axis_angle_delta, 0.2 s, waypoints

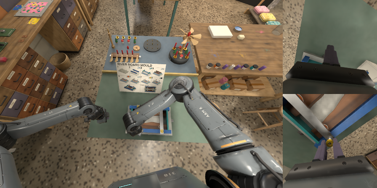R 252 18 938, 0 0 -100, -70 -72 0, 23. L 385 232 953, 0 0 -100, 100 0 0, 0. Base. Head -12 67. Camera 217 -12 1706, 38 -8 -92, -20 -98 0

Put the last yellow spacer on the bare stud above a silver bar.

right position: 0.0 -0.1 -0.3; rotation: 0.66 -0.58 -0.48 0.1; gripper: 0.0
left position: 0.0 0.0 0.0; gripper: 0.0
base: 0.0 0.0 0.0
